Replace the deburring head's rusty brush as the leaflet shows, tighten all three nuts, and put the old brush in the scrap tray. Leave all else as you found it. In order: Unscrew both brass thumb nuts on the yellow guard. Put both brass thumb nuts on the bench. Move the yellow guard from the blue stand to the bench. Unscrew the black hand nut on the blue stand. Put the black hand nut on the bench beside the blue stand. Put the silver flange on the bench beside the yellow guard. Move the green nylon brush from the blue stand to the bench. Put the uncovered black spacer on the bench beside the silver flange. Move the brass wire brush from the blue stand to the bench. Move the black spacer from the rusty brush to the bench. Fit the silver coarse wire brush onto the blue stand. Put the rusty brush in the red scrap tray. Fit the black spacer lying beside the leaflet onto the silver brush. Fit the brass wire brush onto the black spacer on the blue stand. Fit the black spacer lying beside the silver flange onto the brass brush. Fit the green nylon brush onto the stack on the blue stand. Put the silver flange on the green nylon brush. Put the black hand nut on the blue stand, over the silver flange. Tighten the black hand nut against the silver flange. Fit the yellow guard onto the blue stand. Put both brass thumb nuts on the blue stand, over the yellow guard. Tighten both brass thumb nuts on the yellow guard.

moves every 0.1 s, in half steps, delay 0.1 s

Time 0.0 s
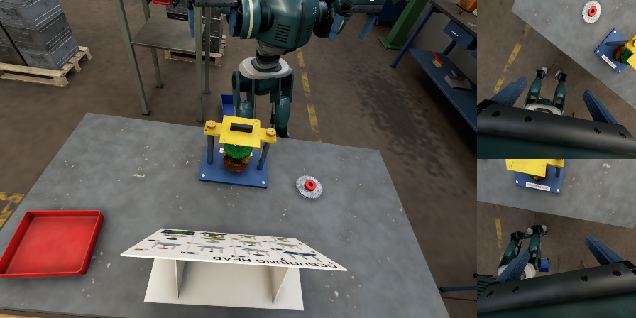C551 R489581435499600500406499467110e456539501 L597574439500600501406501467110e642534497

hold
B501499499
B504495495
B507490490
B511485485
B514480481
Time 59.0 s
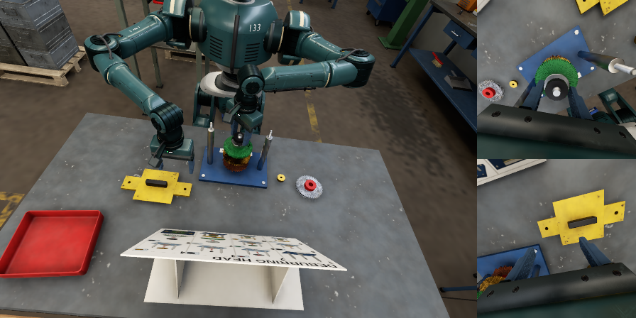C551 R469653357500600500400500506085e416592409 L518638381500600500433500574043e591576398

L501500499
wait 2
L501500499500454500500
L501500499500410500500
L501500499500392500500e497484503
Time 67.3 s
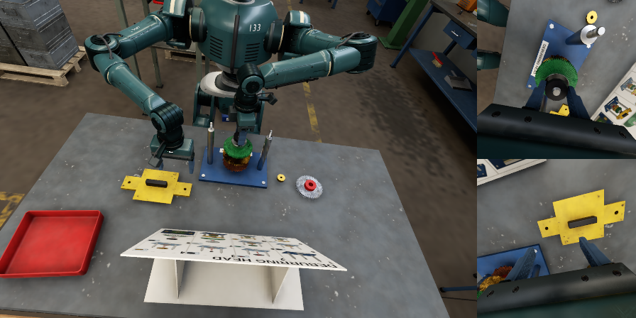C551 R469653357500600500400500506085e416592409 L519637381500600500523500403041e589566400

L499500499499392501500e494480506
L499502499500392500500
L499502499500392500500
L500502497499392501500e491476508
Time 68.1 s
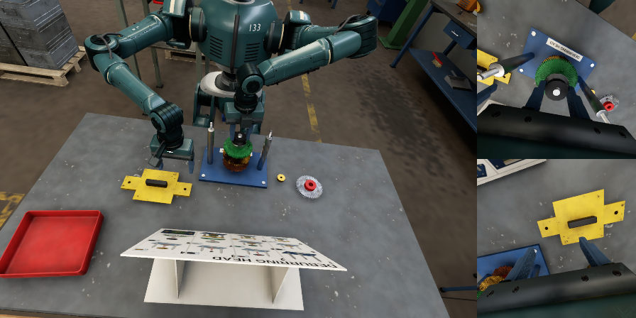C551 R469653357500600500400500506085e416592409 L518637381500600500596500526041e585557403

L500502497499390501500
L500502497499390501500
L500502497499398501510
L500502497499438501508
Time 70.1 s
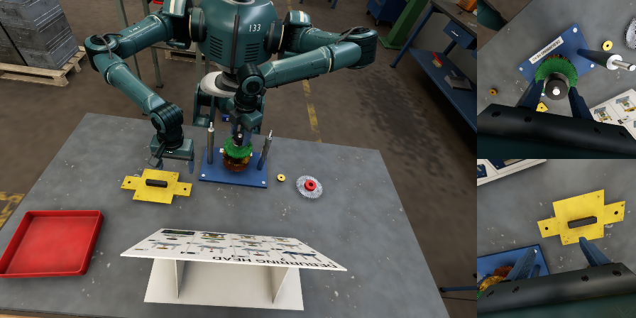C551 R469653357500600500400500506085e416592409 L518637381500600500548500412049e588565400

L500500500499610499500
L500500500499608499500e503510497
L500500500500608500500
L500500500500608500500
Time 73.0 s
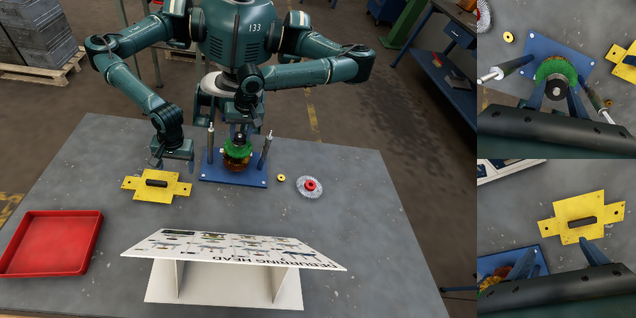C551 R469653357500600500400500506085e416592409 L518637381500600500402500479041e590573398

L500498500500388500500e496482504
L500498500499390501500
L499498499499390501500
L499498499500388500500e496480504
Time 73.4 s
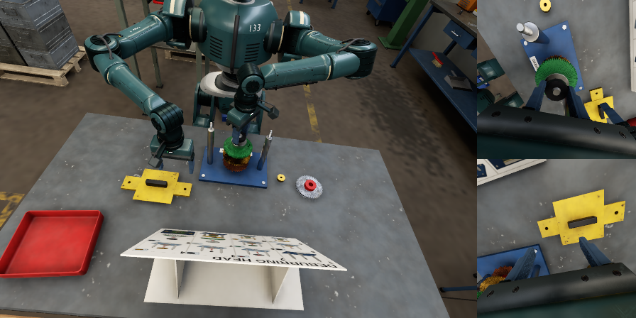C551 R469653357500600500400500506085e416592409 L519637381500600500458500409041e590569399

L499498499500388500500
L499496499499390501500
L499496499499390501500
L499496499500390500500e493476507
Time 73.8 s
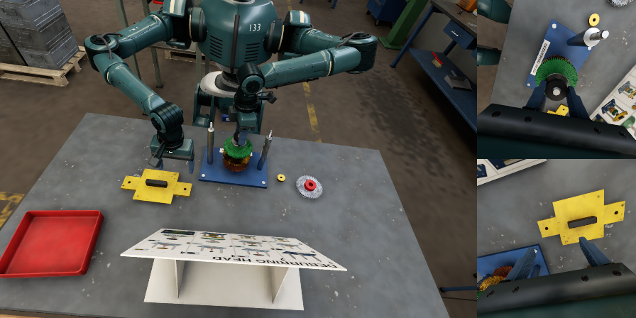C551 R469653357500600500400500506085e416592409 L519637381500600500529500404040e589566400

L499496499499388501500
L499496499499388501500
L499496499500390500500e491474508
L500496497500388500500
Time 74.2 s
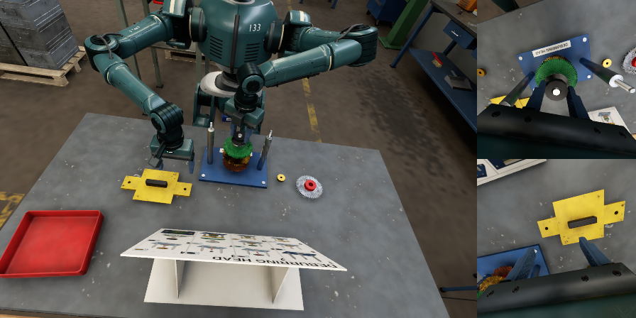C551 R469653357500600500400500506085e416592409 L518637381500600501590500456040e588562401

L500496497499388501500
L500496497499390501500
L500494497500390500500e487470513
L500494497500390500500
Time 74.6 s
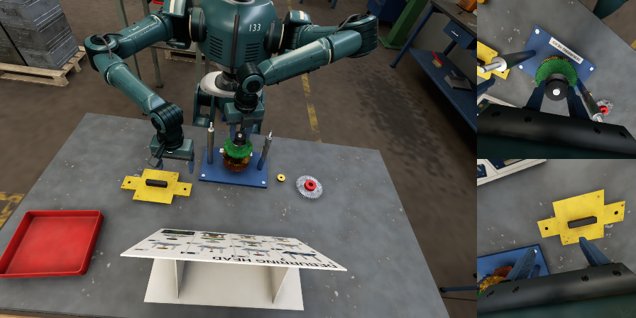C551 R469653357500600500400500506085e416592409 L518637381500600501589500546040e585555404

L500494497499388501500
L500494497499388501500
L501496499500396500500
L500498500500436500500
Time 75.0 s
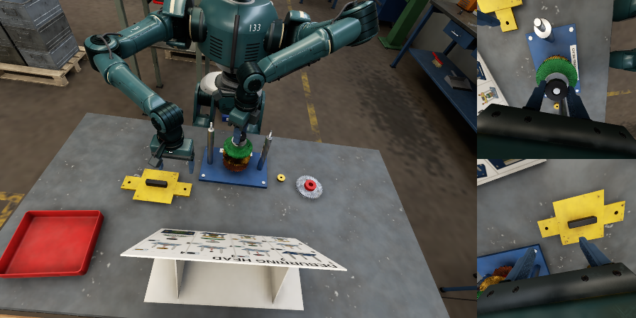C551 R469653357500600500400500506085e416592409 L518636381500600500537500593040e582551406

L500500500500476500500
L500500500
hold
L500496500
L500478500
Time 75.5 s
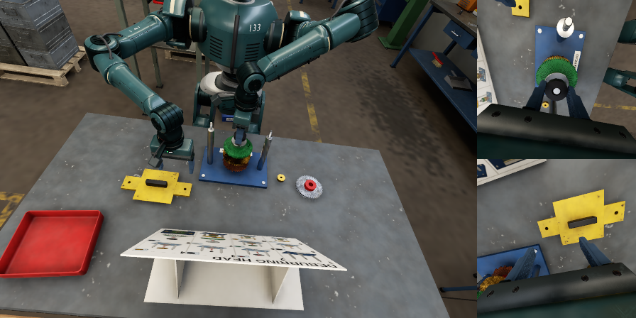C551 R469653357500600500400500506085e416592409 L518636381500600500518500598040e581549407

L501458499500504500500
L504454487499518499500
L509466472499538499500
L516496451500562500500
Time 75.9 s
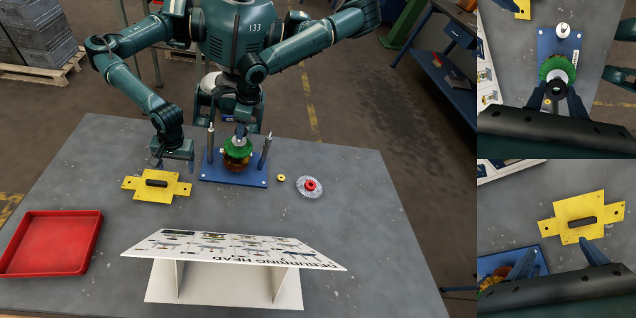C551 R469653357500600500400500506085e416592409 L519628379500600500527500596040e583548408

R501496499501500501488 L522526434500580500500
R503478494 L523548429500592500500e504558467
R507454487 L522556434500598500500e500558469
R519430476 L519562442499600499500
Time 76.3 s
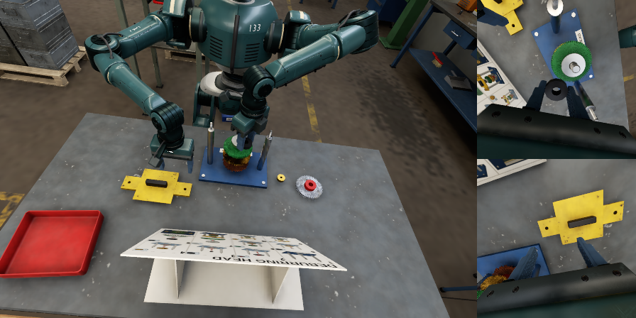C551 R469651356500600500400500506073e416591409 L523633367500600501571500570040e585556403

R537416466 L517566446497602500500
R558420473 L516568451499602501500
R575428490 L516570453500602500500
R585444515 L512572458500602500500
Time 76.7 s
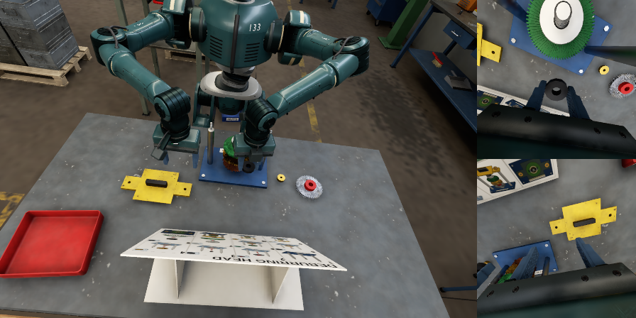C551 R479633350500600501400500506073e429582404 L527649354500600501600500494040e584573396

R588456534 L512576460499600501500
R587468551 L513580462497598500500
R585478563 L510582465497594500500
R580490573 L506572475499574501500
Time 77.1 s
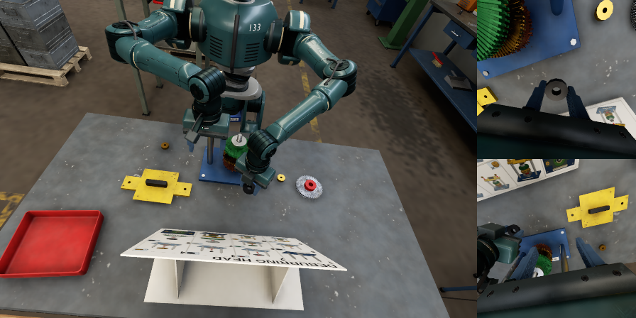C551 R497625359499600500400499506073e438578402 L530666346500600500570500429040e580587394

R576500577 L503556486499548501500
R570514577 L500538494499524501500
R562528574 L500528500
R539538551 L500516500
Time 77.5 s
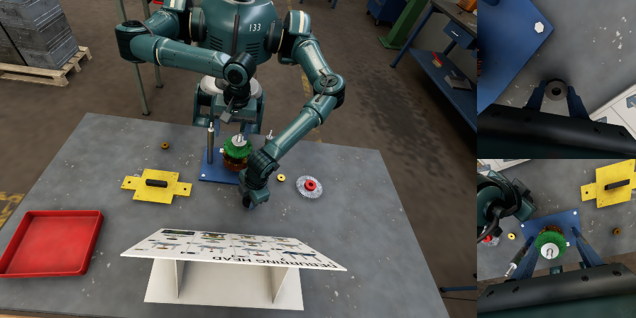C551 R512625373500600500400500506073e443577402 L530676343500600500545500411040e579593393

R521538527
R508526509
L500506500500500500500
hold
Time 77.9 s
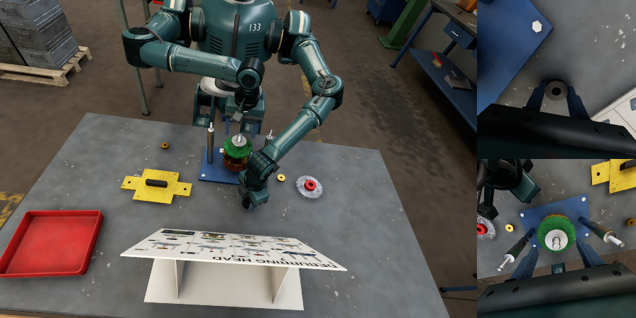C551 R518632380500600500400500506073e446580401 L531677343500600500545500411040e578594393

R499500499
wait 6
R500500497
hold
hold
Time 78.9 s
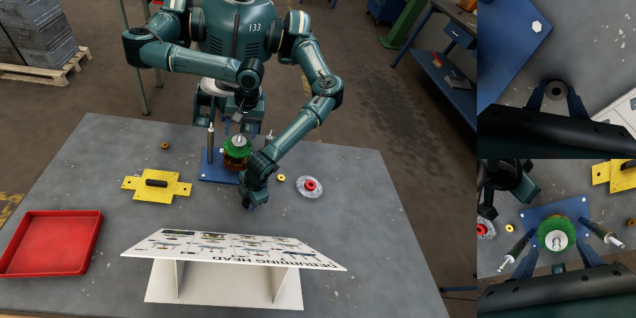C551 R518632380500600500400500506073e446580401 L530677343500600500545500411040e578594393

hold
R500516500 L500506500500500500519
R500530500
R499536499
R499534499
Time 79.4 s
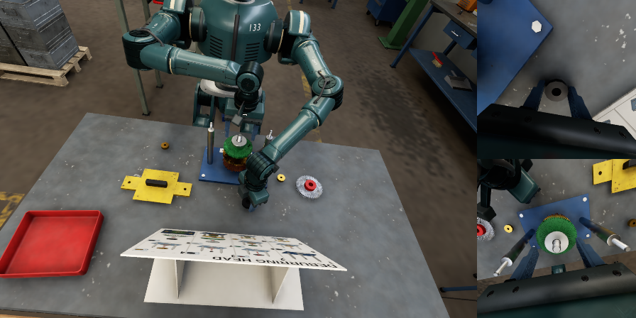C551 R517636380500600500400500506073e446583401 L530678343500600500545500411055e578594393

R500526500
R500516500
R500508500
hold
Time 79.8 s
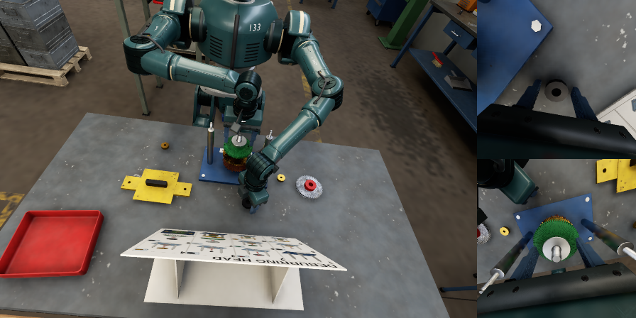C551 R517641380500600500400500506073e445585400 L530678343500600500545500411059e578594393

hold
R500500500500498500466
hold
hold
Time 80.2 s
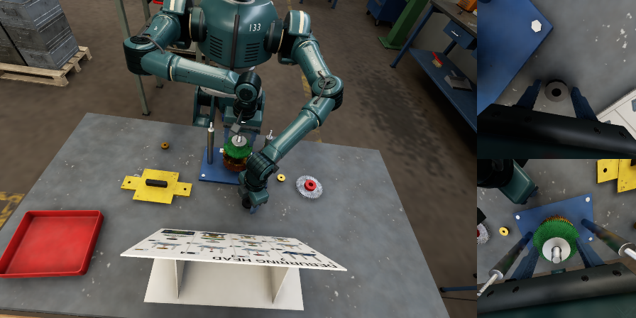C551 R517641380500600500400500506068e445585400 L530678343500600500545500411059e578594393

hold
hold
hold
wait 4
R500500503
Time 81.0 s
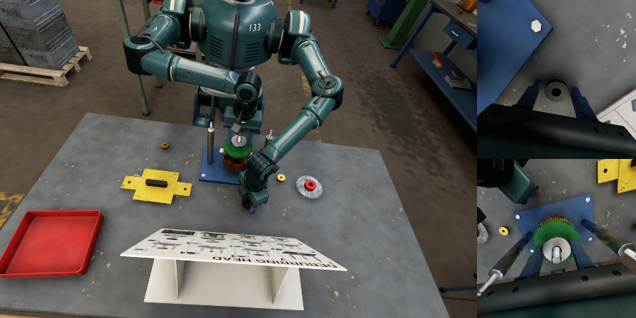C551 R517641380500600500400500505051e445585400 L531678343500600500545500411059e578594393

hold
hold
R501480501
R501458501
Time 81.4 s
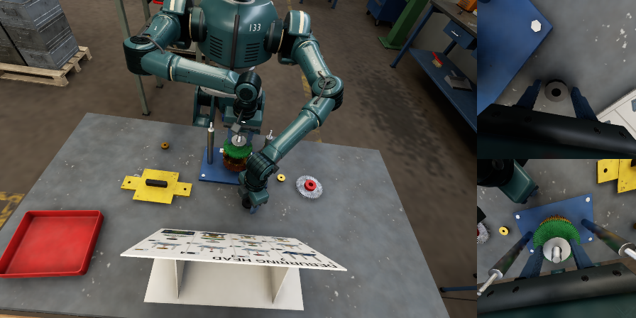C551 R517640380500600500400500506051e445584400 L531678343500600500545500411059e578594393

R500442500
R497438497
R489448483
R476462462
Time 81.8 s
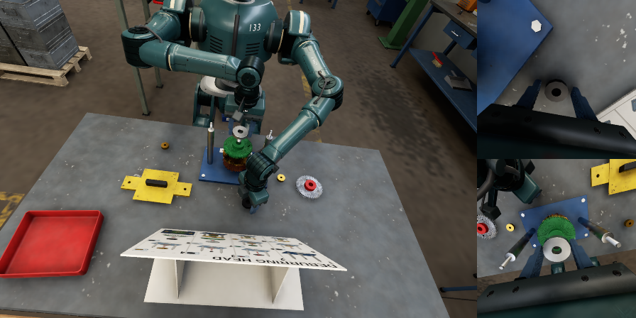C551 R517629380500600500400500505051e446580401 L531678343500600500545500411059e578594393

R455480440
R437494425 L500496500
R421510429 L500482500
R414524442 L499464501500504500504e504474499
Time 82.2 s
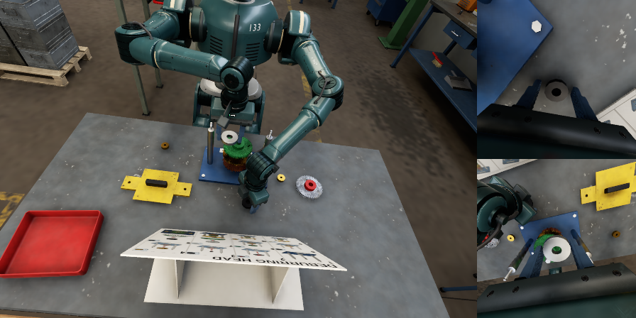C551 R504626365500600501400500505051e440579402 L531677343500600500545500411059e579594393

R410540460 L497444506500522500500e511462503
R410552480 L497428511500544500500e514454503
R414562504500502500500 L494414523500566500500e520450506
R419564524 L490406532500578500500e523448509
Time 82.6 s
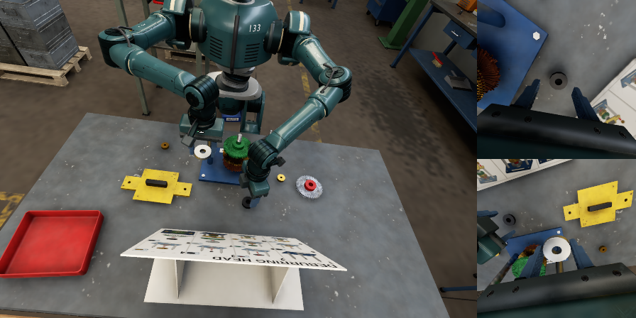C551 R487635359500600500400500506051e429583404 L530664345500600500523500403063e581587394

R428570541 L486410545500586500500e525454511
R436572549 L483412551500590500500
R445576555 L481420558501592499500
R450576561500500500500 L480422565501594499500
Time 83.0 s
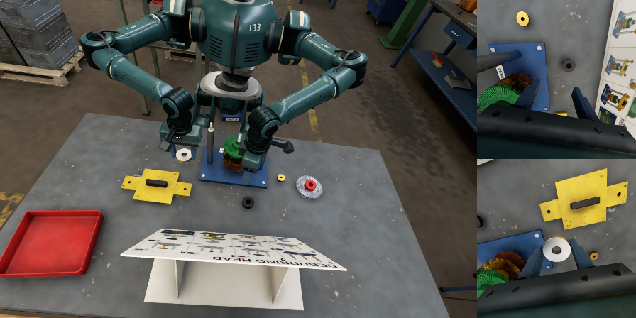C551 R472651368500600500400500506051e413590411 L527645354500600500460499408063e586576396

R457580562e452528537 L478428572500594500500
R466580556e462526532 L476436575500592500500
R479572541 L476452578501586499500
R489558523 L476472575501574499500
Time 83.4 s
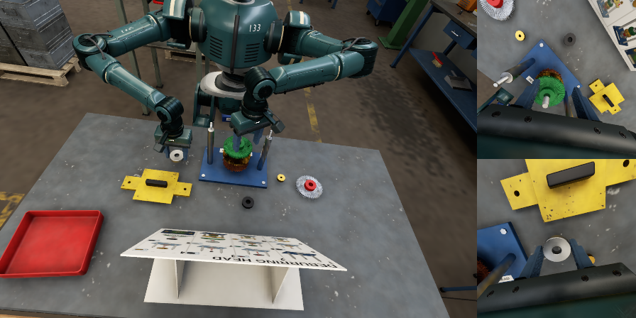C551 R464668381500600500400500506051e402597419 L522630370500600499411500455063e590569399

R496544510 L481504558501560499500e500498500
R500530503 L487530538501548499500e499510496
R500516500 L494544517503538500500e499520493
R500504500 L499542501501528501500
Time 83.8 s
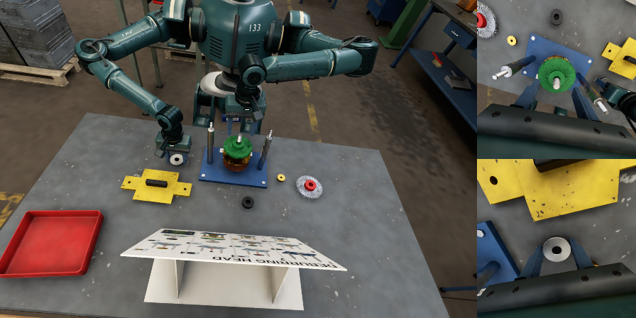C551 R463677383500600500400500506051e401602420 L518632381501600500400500497063e590569400

L500528497500516500500
hold
hold
hold
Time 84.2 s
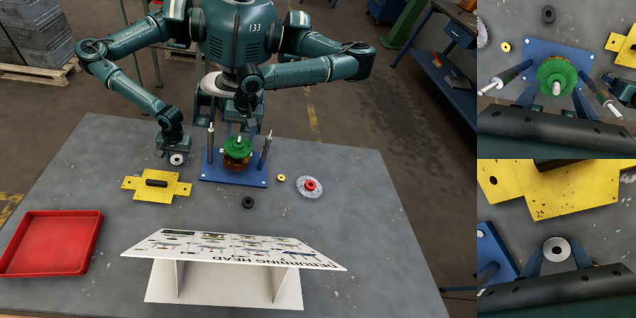C551 R463677383500600500400500506051e401602420 L518637381500600500400500507063e590572399

hold
R500502500500500500518 L500512500
L500524500
L500532500
L500534500
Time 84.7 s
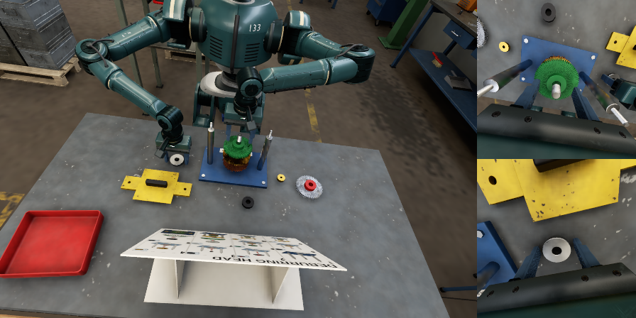C551 R463677383500600500400500506069e401602420 L518641381500600500400500507063e590574398

L500528500
L500518500
hold
hold
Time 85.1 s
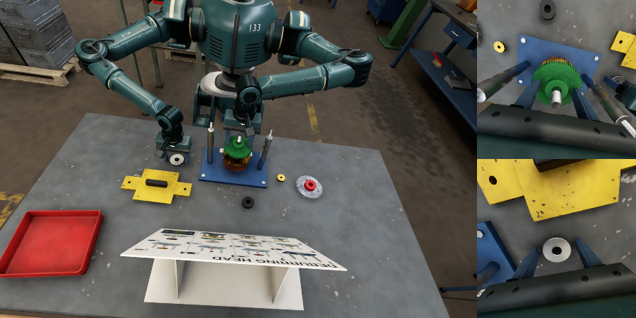C551 R463677383500600500400500506069e401602420 L518645381500600500400500507063e590576397

L500500500500500500466
hold
hold
hold
